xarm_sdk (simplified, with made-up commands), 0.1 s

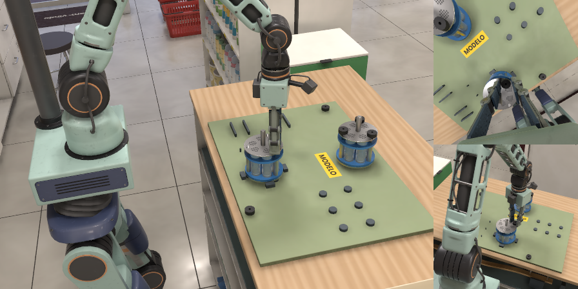R 454 -50 132, 0 0 -100, -39 -92 0, 30. Base. Camera 148 -1032 832, 13 82 -56, 98 -20 -7
arm.set_servo_cartesian([454.2, -50.0, 132.5, 179.7, 0.0, -22.9])
arm.set_gripper_position(183)
base.move(0.0, 0.0, 0.0)

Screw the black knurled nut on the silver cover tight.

arm.set_servo_cartesian([454.6, -50.3, 133.3, 179.7, 0.1, -13.9])
arm.set_gripper_position(95)
base.move(-0.1, 0.1, 0.0)
